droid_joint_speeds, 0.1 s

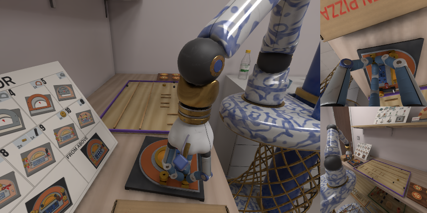R joints -62 43 -20 89 16 50 84, 406 390 49, 2 0 -100, 69 -73 1, 9, tips 0 -11 143, 12 5 143, -9 10 143. Torso joints 551. Base. Camera 451 669 348, 5 -90 -42, -100 -6 1

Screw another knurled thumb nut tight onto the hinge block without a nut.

[-0.12, 0.02, -0.18, 0.02, 0.16, 0.00, 0.70, 1.00, 0.000, 0.000, 0.000, 0.000, 0.000, 0.000, 0.000, 0.000, 0.000, 0.000, 0.000, 0.000, 0.00]
